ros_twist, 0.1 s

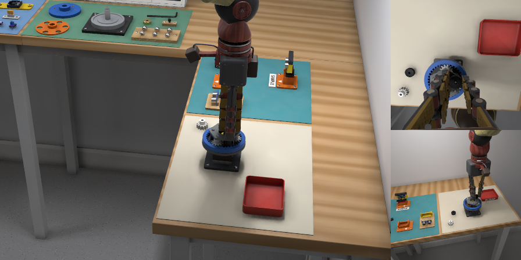R 727 210 103, 0 0 -100, 5 -100 0, 22. Camera 754 -922 849, -7 83 -56, 99 10 2

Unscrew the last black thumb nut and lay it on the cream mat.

twist: {linear: {x: 0.002, y: -0.003, z: 0.006}, angular: {x: -0.01, y: 0.01, z: 2.24}}
gripper: {position: 0.016}
